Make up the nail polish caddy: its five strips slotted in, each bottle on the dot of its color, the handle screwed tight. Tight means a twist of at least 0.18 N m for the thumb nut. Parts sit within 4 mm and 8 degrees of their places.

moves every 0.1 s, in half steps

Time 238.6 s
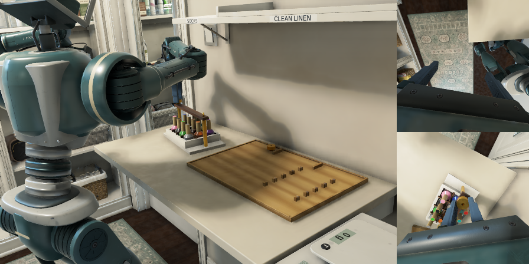C519 R472591612499600501543500590026e492545539 L377569593500600500530500404110e302527589

R500500500500612500500
R500500500500612500500
R501500502500612500500
R501500502500610500500
R501500502500612500500
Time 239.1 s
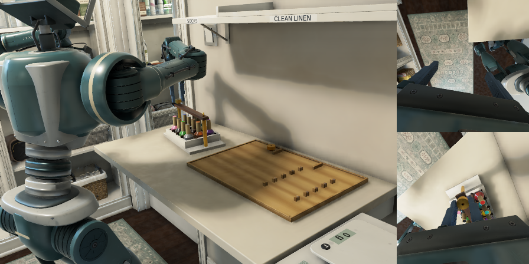C519 R472591612499600501599501510026e492545540 L377569593500600500530500404110e302527589

R501500502500612500500
R501500502500612500500
R501498502500610500500
R501498502500610500500
R501498502500612500500
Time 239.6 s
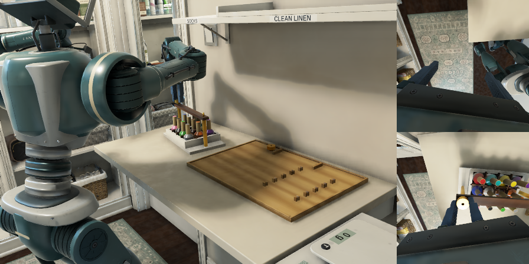C519 R472591612499600500561501421026e492545540 L377569593500600500530500405110e302527589

R501498502500612500500
R501498502500612500500
R501498502500612500500
R501498502500612500500
R501498502500610500500
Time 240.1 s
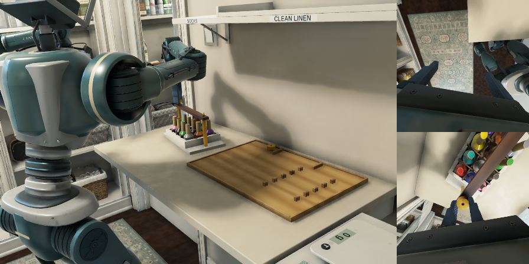C519 R472591612499600500463500407026e492546540 L377569593500600500530500405110e302527589

R501498502500608500500e500510500
R500498500500594500500
R500498500500572500511
R500498500500542500500
R500498500500518500500
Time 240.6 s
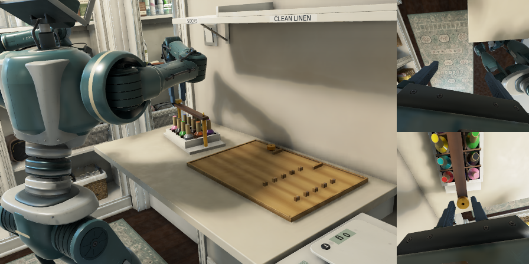C519 R472591612499600500415499448037e492547540 L377569593500600500530500405110e302527589

R500500500
hold
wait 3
R500500500500474500500
R500500500500446500500
R500500500500420500500
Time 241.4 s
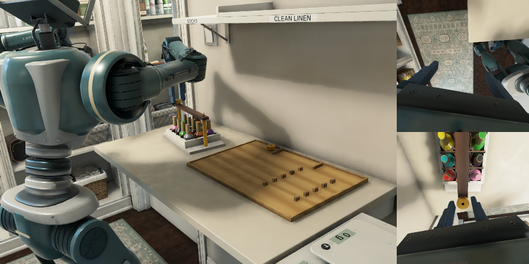C519 R472591612499600500422499438037e492547540 L377569593500600500530500405110e302527589

R500500500500404500500
R500500500500398500500
R500500500500396500500
R501500502500396500500
R501500502500396500500
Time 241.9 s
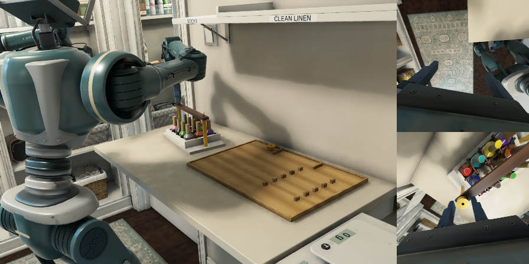C519 R472591612499600500499500400037e492546540 L377569593500600500530500404110e302527589

R500500500501396502500
R499500498501396502500
R500500500500396500500
R500500500500396500500
R500500500500396500500
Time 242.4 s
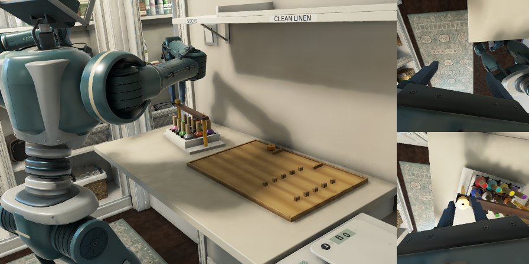C519 R472591612499600500581501442037e492545540 L377569593500600500530500404110e302527589

R502500499502396499500
R500500500500396500500
R500500500500396500500
R500500500500396500500
R500498500500396500500
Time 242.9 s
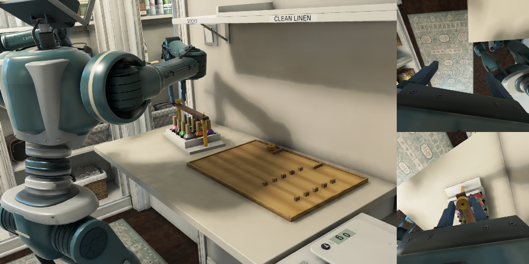C519 R472591612499600500591501542037e492545540 L377569593500600500530500404110e302527589

R500498500500396500500
R500500500500396500500
R500502500500396500500
R500500500500396500500
R500500500500396500500
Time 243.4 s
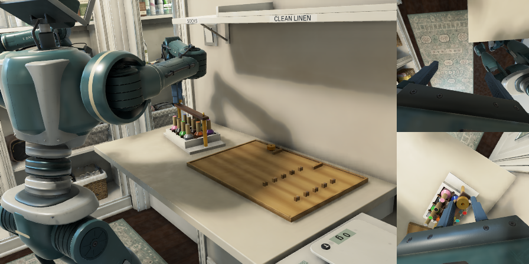C519 R472591612499600501518500598037e492544540 L377569593500600500530500404110e302527589

R500500500500394500500
R500500500500396500500
R500500500500396500500
R500500500500396500500
R500500500500396500500
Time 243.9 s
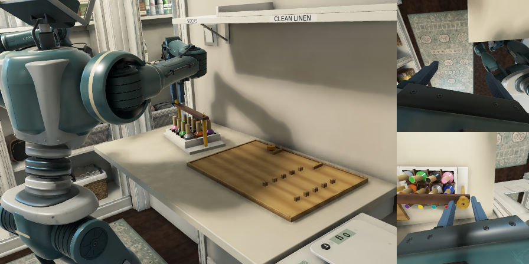C519 R472591612499600501429499571037e492544539 L377569593500600500530500404110e302527589

R500500500500396500500
R500500500500398500500
R500500500500412500500
R500500500500432500463
R500500500500464500500
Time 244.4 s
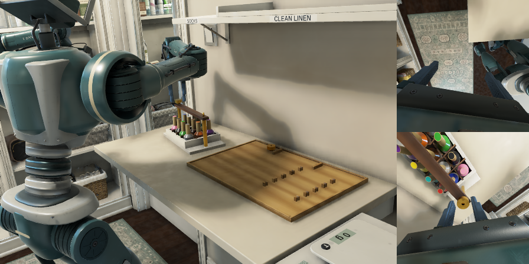C519 R472591612499600501400499495037e493543539 L377569593500600500530500404110e302527589

R500500500500496500500
R500500500500528500500
R500500500500556500500
R500500500500582500500
R501500502499602498500
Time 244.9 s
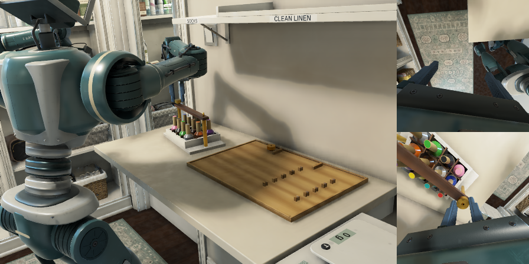C519 R472591612499600501402499519028e493543539 L377569593500600500530500405110e302527589

R501500502498610501500
R501500502500610500500
R501500502500610500500e501508497
R501500502500612500500
R501500502500612500500
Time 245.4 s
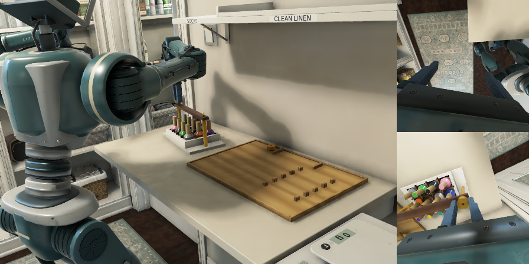C519 R472591612499600500473499596027e492544540 L377570593500600500530500404110e302527589

R500500500500610500500
R500500500500612500500
R500500500500612500500
R501500502500610500500
R501500502500610500500
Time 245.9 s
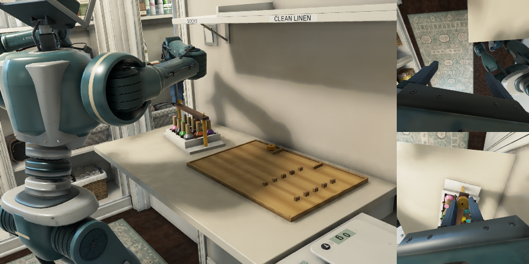C519 R472591612499600501560500580027e492544540 L377569593500600500530500404110e302527589

R500500500500612500500
R500500500500612500500
R500500500500612500500
R500500500500612500500
R500500500500610500500
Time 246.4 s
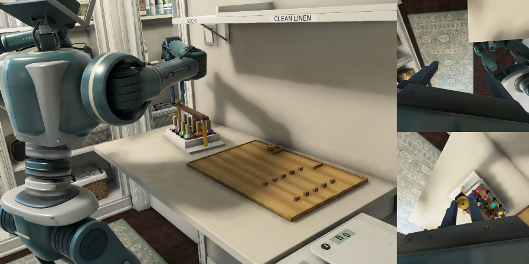C519 R472591612499600501599501490027e492545539 L377569593500600500530500404110e302527589

R500500500500610500500
R500500500498612501500
R500500500498612501500e497510502
R500500500500610500500
R500500500500610500500
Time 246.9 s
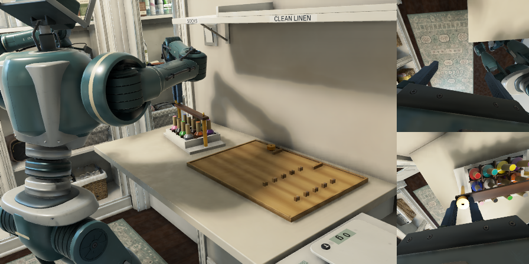C519 R472591612499600501534501406027e492546540 L377569593500600500530500405110e302527589

R500500500500610500500
R500500500500612500500
R500498500500612500500
R500498500500608500500
R500498500500592500500
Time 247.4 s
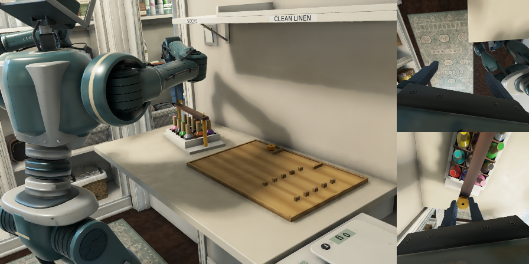C519 R472591612499600501438500421027e492547540 L377569593500600500530500405110e302527589

R500498500500572500510
R500498500500544500500
hold
hold
hold
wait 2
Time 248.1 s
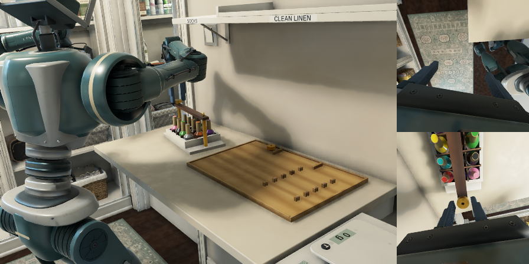C519 R472591612499600501415500447037e492547540 L377569593500600500530500404110e302527589

R500502500500476500500
R500502500500446500500
R500500500500422500500
R500498500500406500500
R500500500500398500500
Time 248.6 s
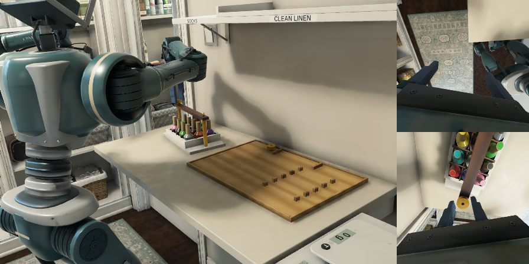C519 R472591612499600501453500412037e492546540 L377569593500600500530500404110e302527589

R501500502500396500500
R501500502500396500500
R500500500500396500500
R500500500500394500500
R500498500500396500500
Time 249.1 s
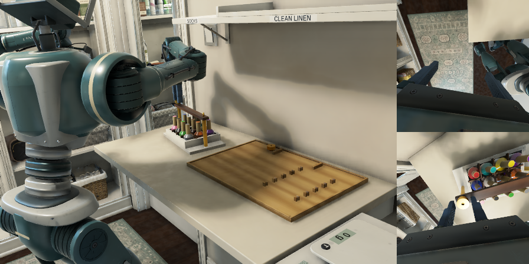C519 R472591612499600500545501411037e492545540 L377569593500600500530500405110e302527589

R500500500500396500500
R500500500500396500500
R500500500500396500500
R500500500501396502500
R500500500501396502500
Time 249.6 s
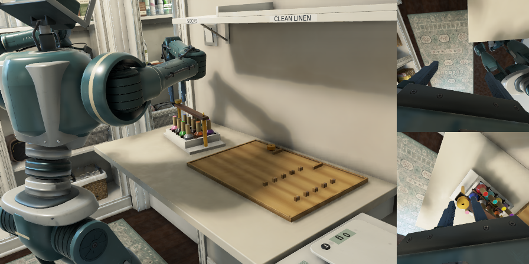C519 R472591612499600500599501486037e492545540 L377569593500600500530500405110e302527589

R500500500500396500500
R500500500502396499500
R500500500500396500500
R502500499500396500500
R500500500500396500500
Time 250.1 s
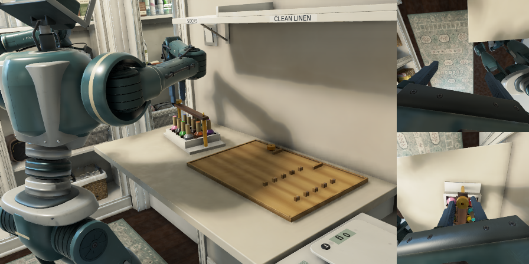C519 R472591612499600501568501573037e492544540 L377569593500600500530500405110e302527589

R500500500500396500500
R500500500500396500500
R500500500500396500500
R500500500500396500500
R500500500500396500500
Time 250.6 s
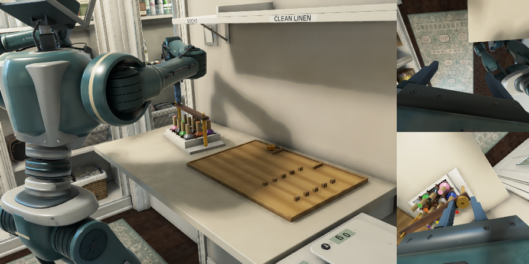C519 R472591612499600500479499598037e492544539 L377569593500600500530500405110e302527589

R500500500500396500500
R500500500500396500500
R500500500500396500500
R500500500500396500500
R500500500500398500500
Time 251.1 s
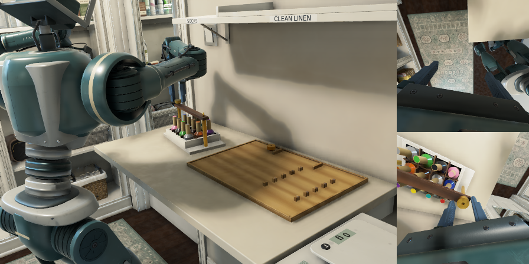C519 R472591612499600501408499539037e492544539 L377569593500600500530500405110e302527589

R500500500500412500500
R500500500500434500463
R500500500500464500500
R500500500500494500500
R501500502500528500500
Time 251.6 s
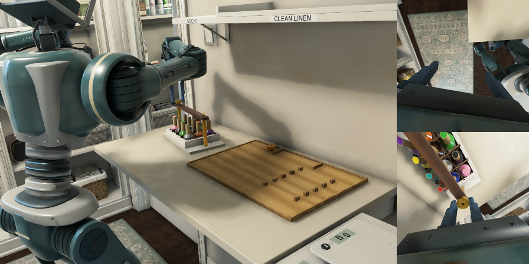C519 R472591612499600501400499491027e492544539 L377569593500600500530500405110e302527589

R501500502500558500500
R501500502500584500500
R500500500500602500500
R500500500500610500500
R500500500500612500500
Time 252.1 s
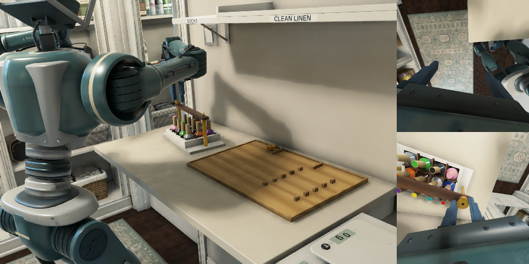C519 R472591612499600501422499563027e492544539 L377569593500600500530500405110e302527589

R501500502500612500500
R501500502500612500500
R501500502500612500500
R500498500500610500500
R500498500500610500500e499506503
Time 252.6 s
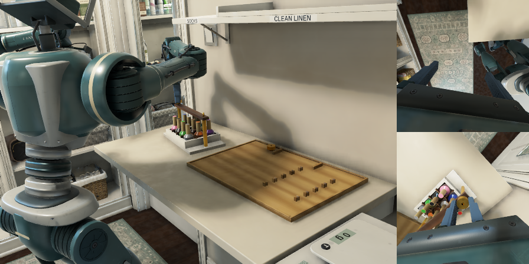C519 R472591612499600501504499600027e492544539 L377569593500600500530500404110e302527589

R500498500500612500500
R500498500500612500500
R501498502500612500500
R500498500500612500500
R500498500500612500500
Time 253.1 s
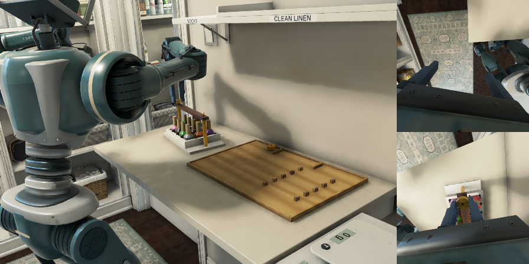C519 R472591612499600501592501540027e492545539 L377569593500600500530500405110e302527589

R500498500500610500500
R500498500500610500500
R501498502500612500500
R501498502500612500500
R500498500500612500500
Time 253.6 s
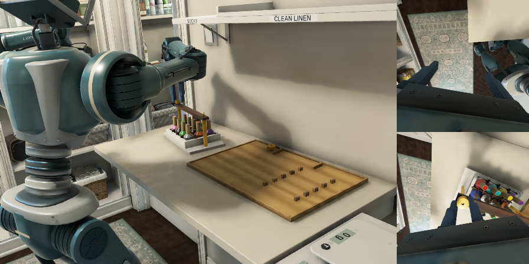C519 R472591612499600500582501442027e492545540 L377569593500600500530500405110e302527589

R500498500500612500500
R500498500500612500500
R500498500500610500500
R501498502500610500500
R500498500500612500500
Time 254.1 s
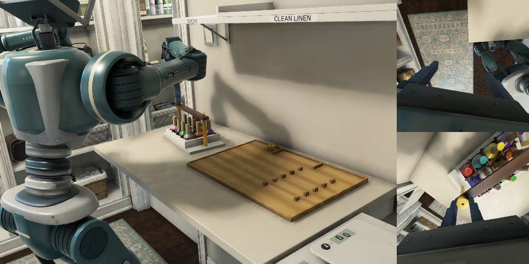C519 R472591612499600500494500400027e492546540 L377569593500600500530500404110e302527589

R500498500500612500500
R500498500500608500500
R500498500500592500500
R500498500500572500510
R500498500500542500500
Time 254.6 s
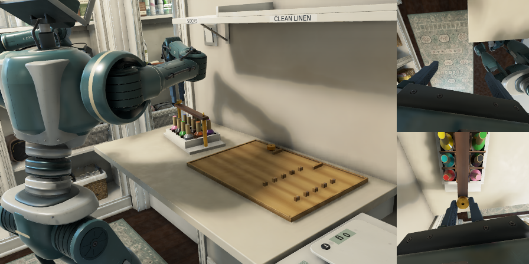C519 R472591612499600500419499442027e492546540 L377569593500600500530500404110e302527589

R500498500500516500500
R500500500
hold
hold
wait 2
R500500500500474500500
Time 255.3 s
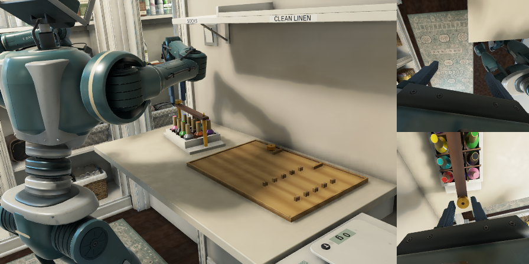C519 R472591612499600500416499446037e492546540 L377569593500600500530500404110e302527589

R500500500500444500500
R500500500500418500500
R500500500500400500500
R500500500500394500500
R500500500500392500500
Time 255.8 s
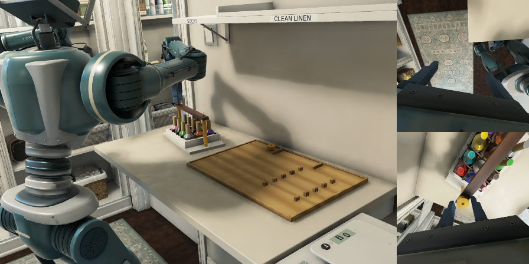C519 R472591612499600500483500401037e492545540 L377569593500600500530500405110e302527589

R500500500500392500500
R500500500500390500500
R500500500500390500500
R500500500501392502500
R500500500501392502500
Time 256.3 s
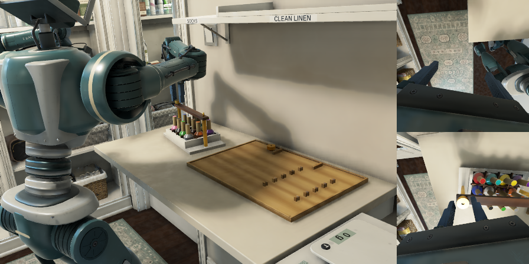C519 R472591612498600500574502433037e492545540 L377569593500600500530500405110e302527589

R502500499500392500500
R500498500500390500500
R500498500500392500500
R500500500502392499500
R500502500502390499500
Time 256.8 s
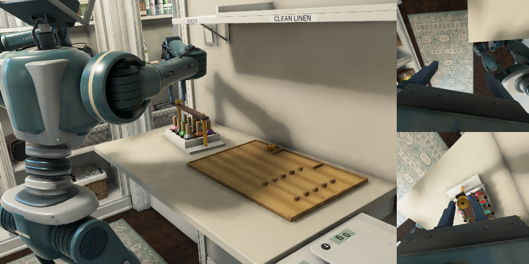C519 R472591612499600501596501527037e492544539 L377569593500600500530500404110e302527589

R501500502500390500500
R501500502500392500500
R500500500500392500500
R500500500500392500500
R500500500500390500500
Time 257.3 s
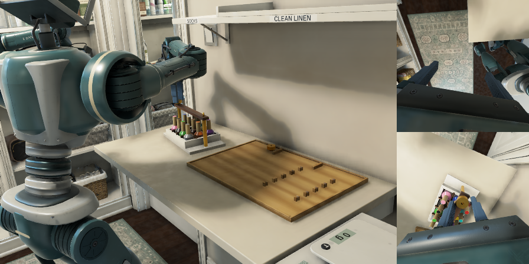C519 R472591612499600501529500596037e492544539 L377569593500600500530500404110e302527589

R500500500500390500500
R500500500500390500500
R500500500500390500500
R500500500500392500500
R500500500500392500500
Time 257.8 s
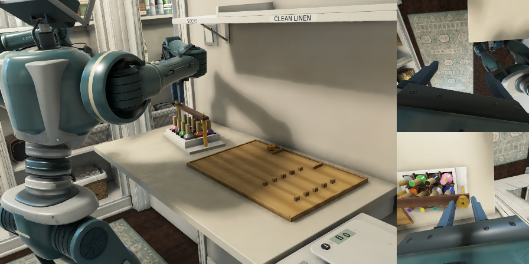C519 R472591612499600501443499582037e492543539 L377569593500600500530500404110e302527589

R500500500500390500500
R500500500500394500500
R500500500500410500500
R500500500499430498463
R500500500499462498500
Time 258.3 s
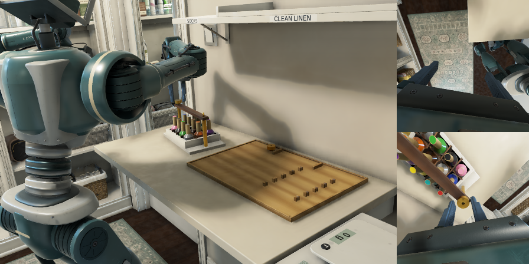C519 R472591612499600501400499506031e492543539 L377569593500600500530500404110e302527589

R500500500500494500500
R502500499500528500500
R500500500500554500500e501508497
R500500500500580500500
R500500500500598500500
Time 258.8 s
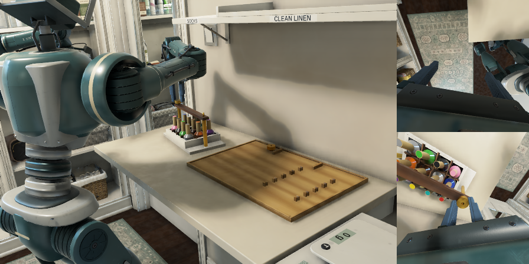C519 R472591612499600501412499548027e492544540 L377569593500600500530500404110e302527589

R500500500500604500500
R500500500500606500500
R500500500500606500500
R500500500500606500500
R500500500500606500500
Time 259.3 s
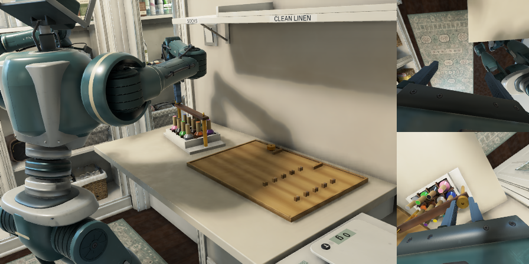C519 R472591612499600501490499600027e492544539 L377569593500600500530500404110e302527589

R500500500500606500500
R500500500500608500500
R500500500500608500500
R500500500500606500500
R500500500500606500500
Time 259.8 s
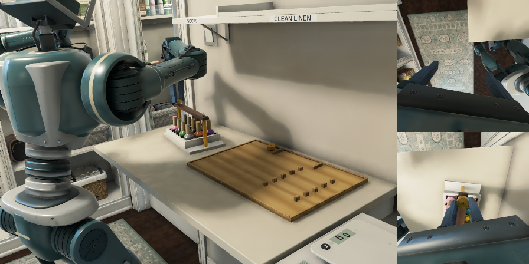C519 R472591612499600501577500563027e492544539 L377569593500600500530500405110e302527589

R501500502500606500500
R501500502500606500500
R501500502500606500500
R501500502500606500500
R501500502500608500500e498508504
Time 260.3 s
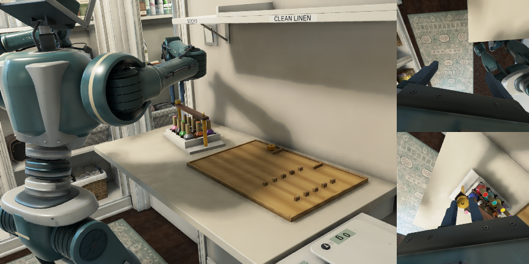C519 R472591612499600500596501471027e492544539 L377569593500600500530500405110e302527589

R501500502500608500500
R501500502500606500500
R501498502500606500500
R501498502500606500500
R501498502502606499500
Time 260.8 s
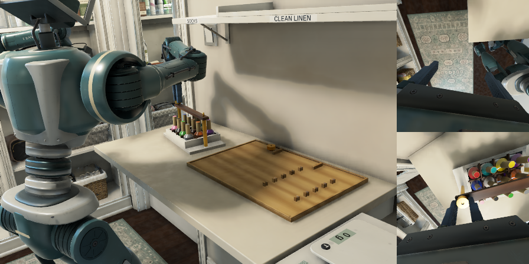C519 R472591612498600500529501404027e492546540 L377569593500600500530500405110e302527589

R501498502502606499500
R503498501500604500500
R503498501500590500500
R500498500500570500500
R498498501500540500500
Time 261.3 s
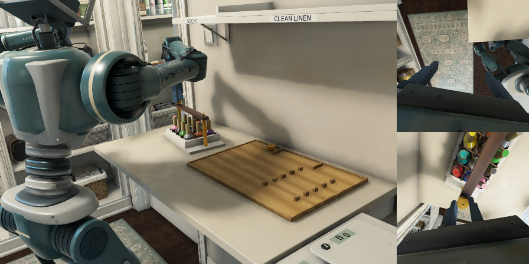C519 R472591612499600501454500411027e492546540 L377569593500600500530500404110e302527589

hold
hold
hold
R500498500500502500518
hold
hold
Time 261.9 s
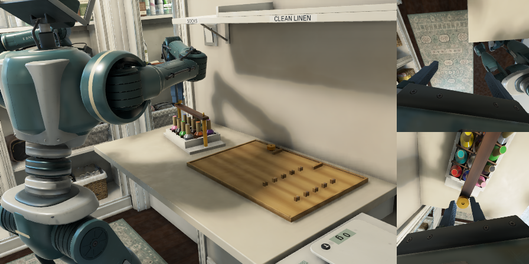C519 R472591612499600501451500413037e492546540 L377569593500600500530500404110e302527589

R500502500
hold
hold
R502490499500498500500
R505472497500496500500
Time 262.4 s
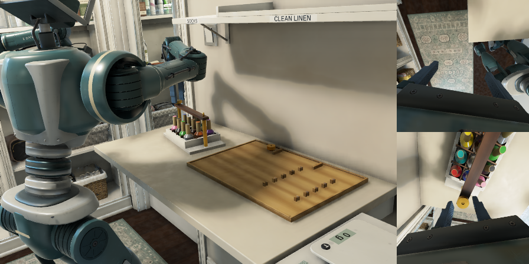C519 R472590612499600500451500413044e492546540 L377569593500600500530500404110e302527589

R514458488500488500500
R526456478500476500500
R536466471500468500500
R540482466500464500500
R540494466500462500500
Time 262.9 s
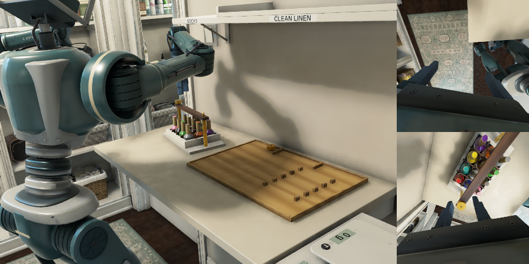C519 R479581606499600501472501404044e499542534 L377569593500600500530500404110e302527589

R540500466500460500500
R540504466500462500500
R541508465498462501500
R542508466497462499500
R542502466499462498500
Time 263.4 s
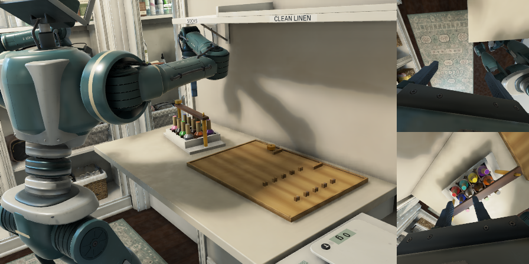C519 R490582597499600500508501400044e509543525 L377569593500600500530500404110e302527589

R541496465500462500500
R541494465500460500500
R540496466500460500500
R541496468500462500500e524492464
R542498466498462501500e523486463
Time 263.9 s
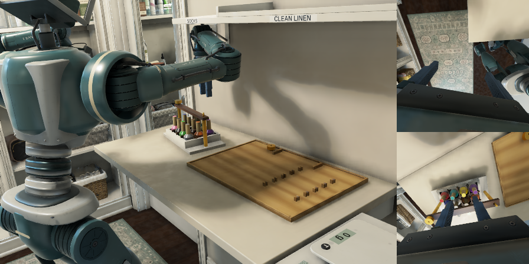C519 R501581588499600501543501410044e516543515 L377570593500600500530500405110e302527589

R541500465498462501500
R541500465500462500500
R541502465500462500500
R540500466500462500500
R540500466500460500500
